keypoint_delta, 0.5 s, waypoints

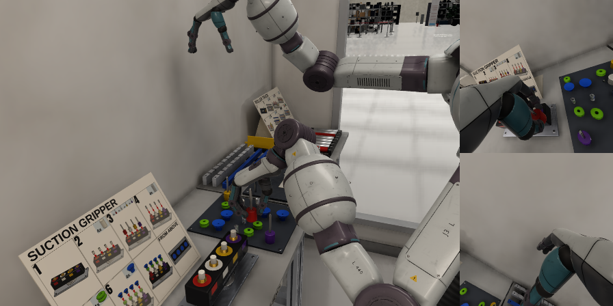R -70 88 1226, 0 100 0, -91 0 42, 119, tips 21 -14 152, 30 130 154, 6 130 155. L 43 511 866, 1 100 0, 100 -1 -5, 21, tips 22 -37 153, 34 -79 154, 8 -78 154. Base. Camera 670, -1 36 93, 100 4 0

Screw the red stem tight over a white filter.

R500500500 L388501343483500509515499489t502473490i498514495m500514494 B500500500
